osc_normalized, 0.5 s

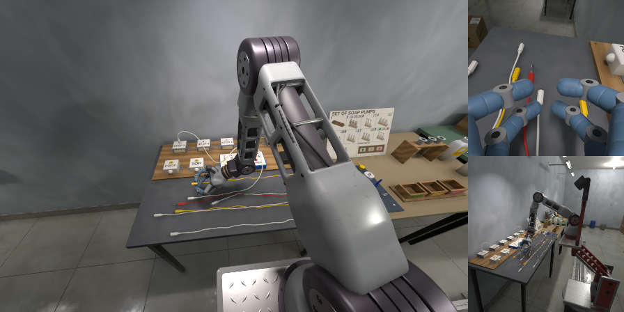R 654 308 91, -3 86 -51, 99 10 12, 22, tips 18 -19 131, 18 19 130, -18 13 147, -18 -13 147. Base. Head -6 45. Camera 231 182 692, 71 -7 -70, -10 -100 0

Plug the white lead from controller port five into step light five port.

[-0.039, 0.041, -0.201, 0.008, 0.167, -0.126, 0.64, 0.000, 0.000, 0.000, 0.000, 0.000, 0.000, 0.000, 0.000, 0.000, 0.000, 0.000, 0.000, 0.000, 0.000, 0.000, 0.000, 0.000]
